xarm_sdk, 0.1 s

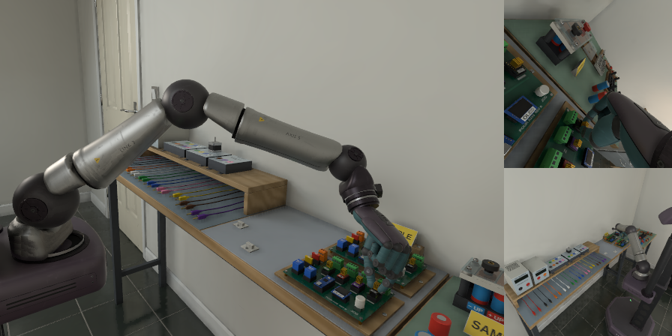R 487 -513 46, -31 -5 -95, 0 -100 6, 0, tips 16 36 123, 16 55 125, 7 45 62, -11 43 56, -22 42 51. Base. Camera -24 -720 375, 65 72 -24, 75 -66 6
arm.set_servo_cartesian([486.7, -513.3, 45.7, 176.5, 18.2, -1.3])
arm.set_gripper_position(0)
arm.move_thumb(15.6, 36.5, 123.4)
arm.move_index(16.1, 55.2, 125.5)
arm.move_middle(6.5, 45.1, 62.5)
arm.move_ring(-10.6, 42.9, 55.6)
arm.move_little(-22.2, 42.1, 50.6)
base.move(0.0, 0.0, 0.0)

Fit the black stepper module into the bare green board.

arm.set_servo_cartesian([486.3, -512.8, 40.1, 176.3, 17.2, -0.8])
arm.move_thumb(16.9, 47.4, 119.6)
arm.move_index(17.7, 43.7, 121.3)
arm.move_middle(6.5, 45.1, 62.3)
arm.move_ring(-10.8, 43.1, 55.2)
arm.move_little(-21.5, 41.4, 50.8)
base.move(0.2, 0.0, 0.0)
